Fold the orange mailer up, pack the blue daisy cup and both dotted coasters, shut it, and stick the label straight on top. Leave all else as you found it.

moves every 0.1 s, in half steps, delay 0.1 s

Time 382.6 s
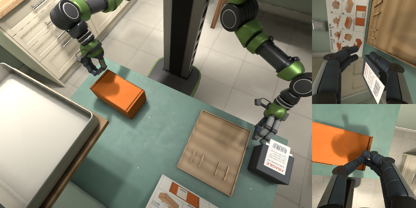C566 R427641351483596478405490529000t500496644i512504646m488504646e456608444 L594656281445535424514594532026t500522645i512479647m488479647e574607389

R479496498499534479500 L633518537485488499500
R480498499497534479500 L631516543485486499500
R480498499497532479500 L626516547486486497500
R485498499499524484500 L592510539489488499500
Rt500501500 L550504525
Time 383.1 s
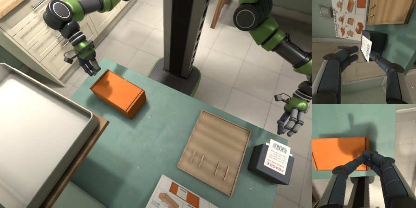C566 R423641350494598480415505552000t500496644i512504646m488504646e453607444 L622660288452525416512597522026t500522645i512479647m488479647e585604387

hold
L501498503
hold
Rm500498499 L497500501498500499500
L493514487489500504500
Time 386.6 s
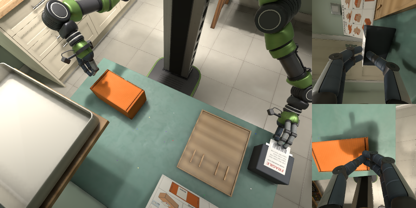C566 R423641350495598481417507555000t500496644i512504646m488504647e453607443 L618667276452504412502600503005t500512646i512489647m488491647e597595373

Lt500495500i500506500m500501499
L500496504t500498498i500502499m500504498
L504492511t500495497i500503498m500507497
L507482517t500492495i500505496m500509496
L510466525m500507497
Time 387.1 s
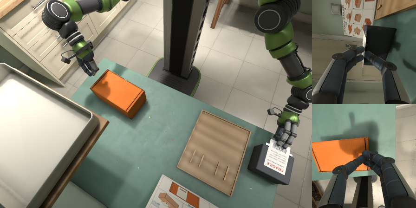C566 R423641350495598481417507555000t500496644i512504646m488504647e453607443 L618667276452504412502600503000t500509646i512493647m488493647e597595374

L514452529t500490495i500504498
L513440529i500505498
L510432525t500492497m500507498
L507420521501500498500
L505406516m500507497
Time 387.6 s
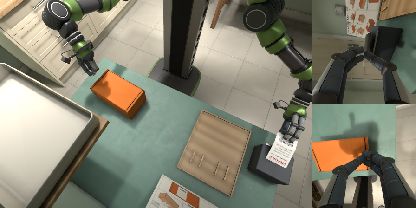C566 R423641350495598481417507555000t500496644i512504646m488504647e453607443 L621658281452504412502600504000t500507645i512493646m488494647e591601383

L505398513504502497500
L505408513
L504440511
L501472507500500500500
hold
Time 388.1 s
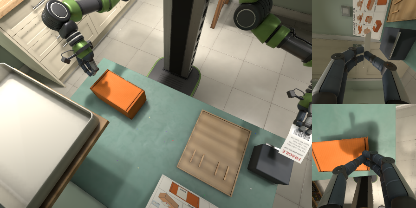C566 R423641350495598481417507555000t500496644i512504646m488504647e453607443 L623639283452507413504600506000t500507645i512493646m488495647e585604388

hold
hold
L457498488506506501500
L415498473513510502500
L379498465517514502500
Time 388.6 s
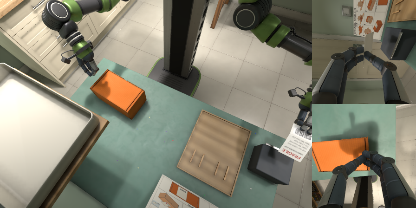C566 R423641350495598481417507555000t500496644i512504646m488504647e453607443 L622639283452508413504600507000t500507645i512493646m488495647e585604388

L371496467518512500500
L368496473519512498500
L368494477517512497500
L367494485518512495500
L368494491518510495500
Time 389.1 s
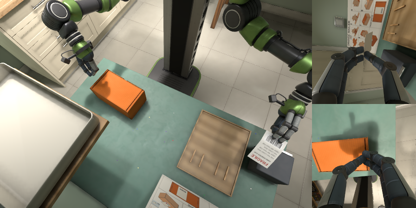C566 R423641350495598481417507555000t500496644i512504646m488504647e453607443 L594639276444520419506598520000t500507645i512493646m488495647e576606389

L367492499518508495500
L367490503516508495500
L367488512515508492500
L368486519514506489500
L369484526514504489500
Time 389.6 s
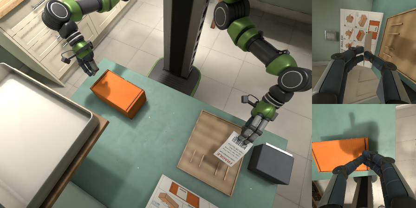C566 R423641350495598481417507555000t500496644i512504646m488504647e453607443 L566638276441532426512594532000t500507645i512493646m488495647e567608393

L370480532512504490500
L373478540510504489500
L376474548508502488500
L380470557506500487500
L386466564504498488500
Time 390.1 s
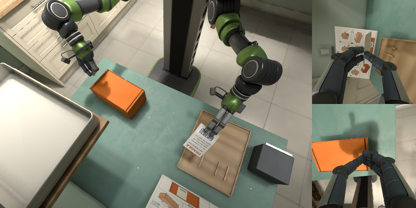C566 R423641350495598481417507555000t500496644i512504646m488504647e453607443 L538634283443544431521589540000t500507645i512493646m488495647e562609400

L391462571502496487500
L396458578501496489500
L405452583498494490500
L410456583496492491500
L404488564492490494500
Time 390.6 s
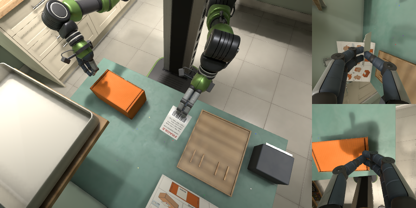C566 R423641350495598481417507555000t500496644i512504646m488504647e453607443 L515626299450550430528587542000t500507645i512493646m488495647e561610409

L393522541488488496500
L385546530486488497500
L382550535482488500500
L383544547479492503500
L386538559478496505500
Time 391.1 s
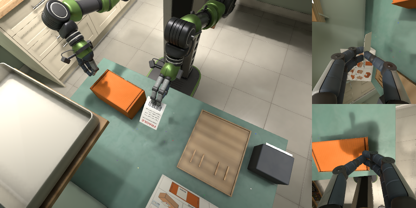C566 R423641350495598481417507555000t500496644i512504646m488504647e453607443 L495628308458547422528588538000t500507645i512493646m488495647e563610412

L389532570478500509500
L395528577479504512500
L400526584481506515500
L405524589481510515500i500504499m500508497
L410520596483512516500
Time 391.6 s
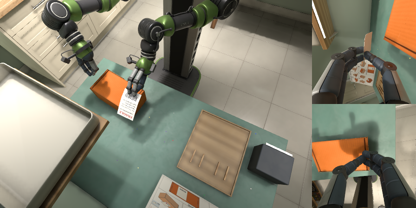C566 R423641350495598481417507555000t500496644i512504646m488504647e453607443 L469636324457529414521595522000t500507645i512493646m488495647e563610411

L416518601485514517500
L422516607488516519500
L431516602488518519500
L455510573493514514500
L479506539
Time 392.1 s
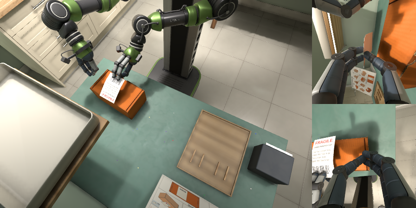C566 R422641350495598481417507555000t500496644i512504646m488504647e453607443 L451640345447514416510599510000t500507645i512492646m488496647e563610410

hold
hold
hold
L502498501
hold
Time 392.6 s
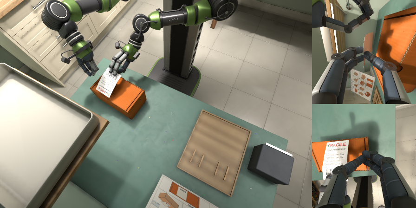C566 R422641350495598481417507555000t500496644i512504646m488504647e453607443 L448641350443511418506599509000t500507645i512492646m488496647e563610410

hold
L503500499
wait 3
R507504486501500498500 L503514504496502496500
R514510471504500497500 L503528504492502489500
R519514458506500496500 L503540504489502486500
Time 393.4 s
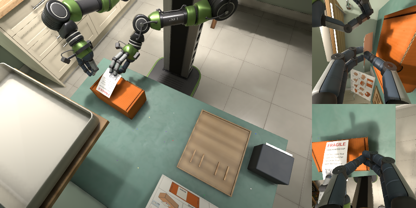C566 R423641350496598481417507555000t500496644i512504646m488504647e453607443 L448641350443511418507599508000t500507645i512492646m488496647e563610410

R522516455506500496500 L502542501492502485500
R537520449507500495500 L503536504500502487500
R554524444510500494500 L504530506507502490500
R570524441511500492500 L504524509512500490500
R571528443511500492500 L507522508513500491500
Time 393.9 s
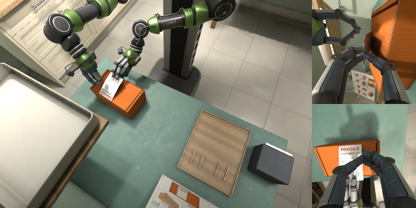C566 R429645339499599486417507555000t500496644i512504646m488504647e451605434 L448650350443514419517598505000t500507645i512492646m488496647e561610410

R551540461511500492500 L505516507
R525552481510500494500t500502500 L503508504
R508550497 Li500506498m500508496
R501540503 L502504501501500498500
R499522502t500501499
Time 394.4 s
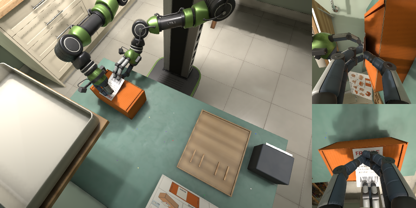C566 R438655332504600495417507556000t500496644i512504646m488504647e451601426 L449653351444521420521597510000t500506645i512492647m488495647e560610410

hold
Rt500512494i500491496m500490496
R502514501t500522486i500483491m500482491
Rt500527481i500479488m500478487
Rt500525483 Lt500496498i500505498m500507497
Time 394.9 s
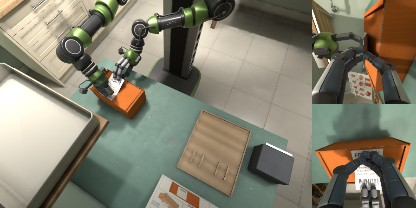C566 R438656332505600494417507556000t500499643i512502645m488502645e450601426 L449653351444521420522597511000t500506645i512492647m488495647e560610410

Rt500522485m500480489 L502502501t500499499i500502499m500502499
Ri500484491m500483490 L502500501t500501500i500499500m500499500
Lt500503500i500498500m500498500
L504500502t500504500i500497500m500497500
L505500503t500506500i500496500m500496500
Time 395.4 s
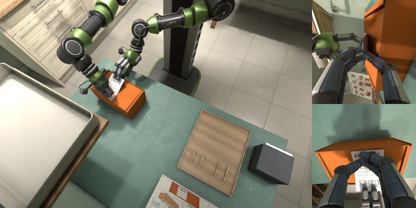C566 R438657331505600494417507556000t500503640i512499643m488498643e451601426 L449653351444522420522597511000t500506645i512490647m488493647e560610410

L506500505t500511501i500494500m500492500
Lt500512501i500496500
L507502508t500512502
L509504509t500511502
L511506510t500511502
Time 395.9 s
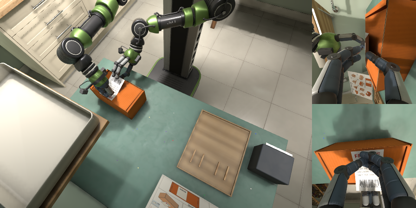C566 R438657331505600494417507556000t500503640i512499643m488498643e451601426 L449651351444521420521597511011t500513644i512485647m488485647e560610410

hold
L511508510t500509501
L513508511
L513508511
L513508511t500508501
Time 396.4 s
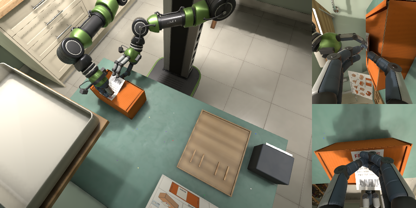C566 R438657332505600494417507556000t500503640i512499642m488498643e451601426 L449651352444521420521597510015t500517645i512484647m488485647e561610410

L513508511
L509506509
L508504511t500505501
L510504512
L510504512t500504501
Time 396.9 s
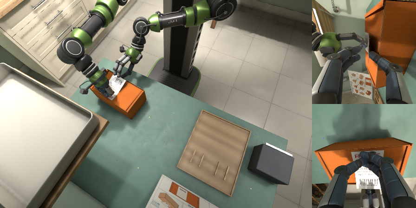C566 R438657332505600494417507556000t500503640i512499642m488498643e451601426 L450651353444521420521597510018t500519646i512484647m488485647e562610410

L510504512t500503501
L510504512t500502500
L510504512t500501500
L510502512t500500499
L507500508t500499500
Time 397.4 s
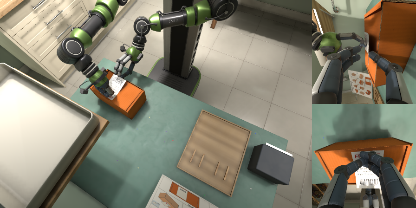C566 R438657332505600494417507556000t500503640i512499642m488498643e451601426 L451652355444521420522597511018t500520646i512484647m488485647e563610410

L504498504t500498500
L515498501t500497500
L528494494
L555490478t500498500
L577484462503500499500
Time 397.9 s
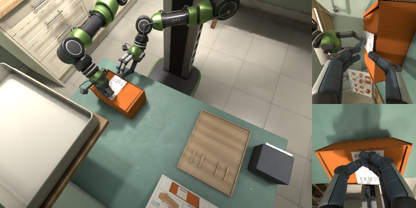C566 R438657332505600494417507556000t500503640i512499642m488498643e451601426 L454652356444521420522597511016t500518646i512484647m488485647e566610411

R501500503 L599478444516496495500
R502492505 L607472433534492490500
R508484515 L610466427547490486500
R517480529 L604466431550490485500
R527486545 L579472450538494490500
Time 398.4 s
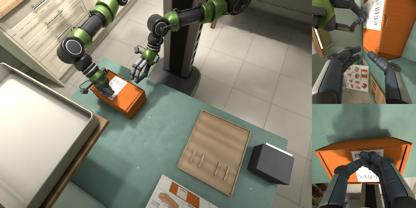C566 R438656332505600494417507556000t500503640i512499643m488498643e451602426 L473647343448537423526593527015t500517646i512484647m488485647e577608417

R532496552 L548482470523496494500
R524512541 L521492488
R513522522
R504520506
Rt500518488i500486492m500485491
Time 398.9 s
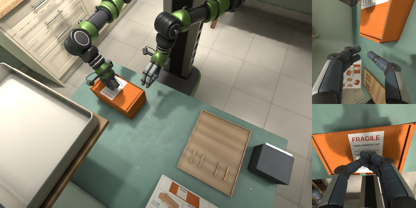C566 R444656340504600494417507556000t500503640i512499643m488498643e454605435 L484644336452553430530585543015t500517646i512484647m488485647e574608420

R500494500t500512492i500491495m500490495
R502484505t500519486i500485491m500484490
R513480522t500520486i500484491m500483490
R525482539
R531496546
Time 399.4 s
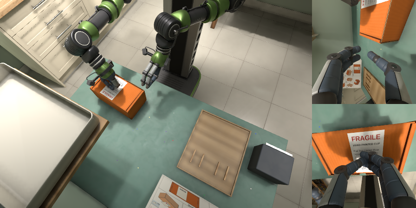C566 R444655341505600494417507556000t500503640i512499643m488498643e455605435 L484644336453553430530585543015t500517646i512484647m488485647e574608419

R526508542
R518518527
R509520513
R503514504t500517488i500486492m500485492
Rt500512492i500491495m500490495
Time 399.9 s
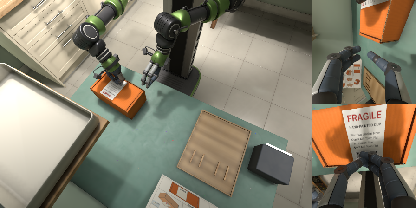C566 R449657348504600494417507556000t500503640i512499643m488497643e458608443 L484644336453553430530585543015t500517646i512484647m488485647e574608419

Rt500507496i500496498m500495498
Rt500515490i500488494m500488493
Rt500520485i500484491m500484490
hold
Rt500520486m500484490
R501498503t500519487 Lt500503500i500497500m500497500
R501482503t500508494i500495496m500495496 Lt500512500i500489500m500488500
R498462504496500503500t500485503i500516502m500516502 Lt500514500i500486500m500485500
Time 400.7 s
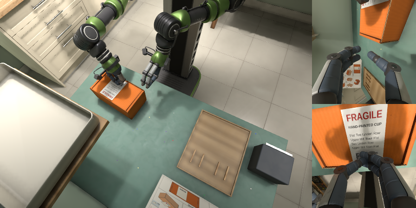C566 R449657348505600494417507556000t500502640i512499643m488497643e458608443 L484644336453553430530585543016t500517646i512484647m488484647e574608419

R482448513494500504500t500473505i500523503m500526503
R463446526490500506500t500467505i500529504m500524504
R437450542487500507500t500474504m500524503
R418456553484500510500t500488501
R406458558483500512500
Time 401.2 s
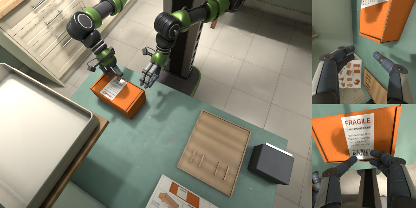C566 R444648351501599489417507555035t500472645i512525646m488523646e458608447 L484644336453553430530585543044t500531646i512470647m488470647e574608419

R404460559483500512500
R404458559485500513500
R411462558486500511500
R437472542491500509500
hold
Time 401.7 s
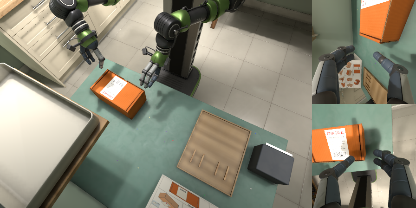C566 R423639364494597477416508554044t500469645i512530647m488530646e459609455 L484644336453553430530585543045t500531646i512470647m488469647e574608419

hold
hold
hold
hold
hold
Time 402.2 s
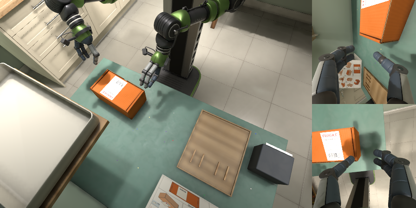C566 R419638366491596475416507554044t500469645i512530647m488530646e459609456 L484644336453553430530585543045t500531646i512470647m488469647e574608419

R495488515t500492500i500509500m500508500 L518480500t500508500i500492500m500493500
R491476527t500485500i500516500m500515500 L534460499t500516500i500484500m500485500
R486468538i500514500 L548444497
R487466540 L552440499m500491499
R486466542 L550440498t500503499
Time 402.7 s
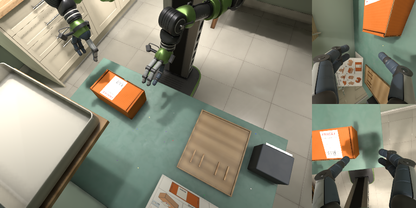C566 R417634370491596475416507554071t500455646i512544647m488543647e459610457 L489638336452553430530585543072t500545646i512456647m488457647e575608422

R488466538 L547446499
R491476527 L532462498
R496488513500500500500 L518480500
hold
hold
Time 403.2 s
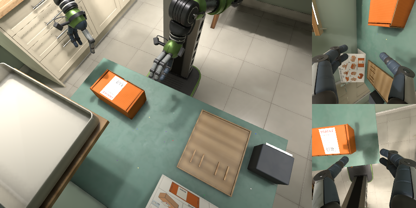C566 R415629376491596475416507554074t500454645i512545647m488545646e460610458 L497629335452553430530585544075t500547645i512454647m488454646e577607425

hold
hold
hold
hold
hold
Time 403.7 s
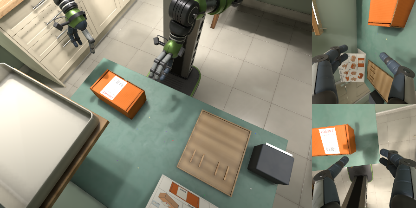C566 R415629376491596475416507554074t500454645i512545647m488545646e460610458 L497629335453553430530585543075t500547645i512454647m488454646e577607426

hold
hold
hold
hold
hold
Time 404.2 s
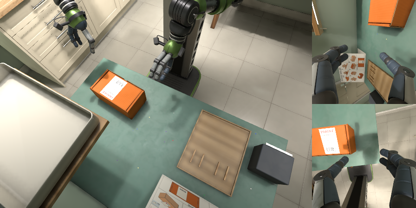C566 R415629376491596475416507554074t500454645i512545647m488545646e460610458 L497629335453553430530585543075t500547645i512454647m488454646e577607426

done
